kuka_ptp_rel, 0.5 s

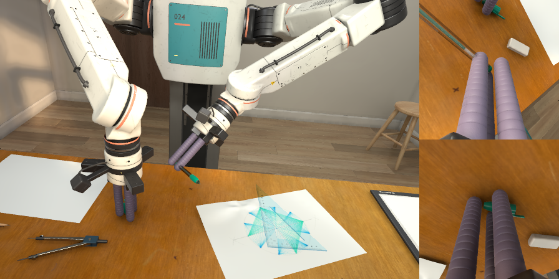R joints 113 11 40 75 112 68 18, 694 -82 12, 0 0 -100, 8 -100 0, 17. L joints 116 40 46 124 24 25 -69, 585 6 71, 49 -59 -64, -33 -81 49, 11. Torso joints 618. Camera 1175 85 463, -88 -1 -47, -5 100 7

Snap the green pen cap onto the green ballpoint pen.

R: PTP_REL {A1 1.85, A2 0.94, A3 4.26, A4 -2.92, A5 2.45, A6 3.63, A7 -3.04}
R: GRIP(0.3)
L: PTP_REL {A1 -0.34, A2 -2.60, A3 0.88, A4 -1.39, A5 0.54, A6 0.11, A7 0.60}
L: GRIP(0.0)
